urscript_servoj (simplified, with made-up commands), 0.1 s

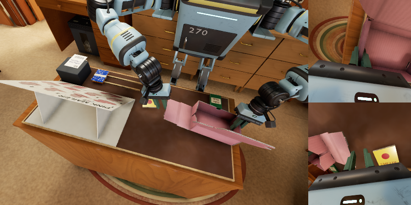R joints 125 40 -113 102 103 -54 56, 507 -137 77, 0 34 -94, -1 -94 -34, 24. L joints 127 49 -122 115 71 -47 75, 503 208 43, 27 -20 -94, 1 -98 21, 9. Torso joints 386. Base. Camera 894 -115 625, -58 -9 -81, -25 97 7
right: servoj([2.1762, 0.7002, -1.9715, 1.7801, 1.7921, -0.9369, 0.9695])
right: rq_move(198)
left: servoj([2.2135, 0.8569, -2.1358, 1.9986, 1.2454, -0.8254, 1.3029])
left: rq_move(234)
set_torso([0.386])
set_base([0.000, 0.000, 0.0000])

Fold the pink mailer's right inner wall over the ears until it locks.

right: servoj([2.2078, 0.6875, -1.9543, 1.7921, 1.8119, -0.9602, 0.9950])
right: rq_move(197)
left: servoj([2.2177, 0.8584, -2.1336, 2.0003, 1.2522, -0.8249, 1.2984])
left: rq_move(239)
set_torso([0.385])
set_base([0.000, 0.000, 0.0004])
